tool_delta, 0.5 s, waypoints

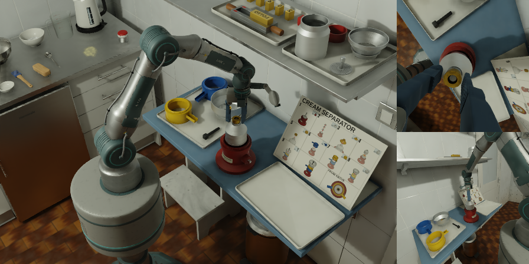R 126 1207 1417, 1 100 1, 99 0 -12, 43. Base. Camera 1449, -3 67 74, 100 4 0

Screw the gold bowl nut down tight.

R518487500500501369500 B500500500
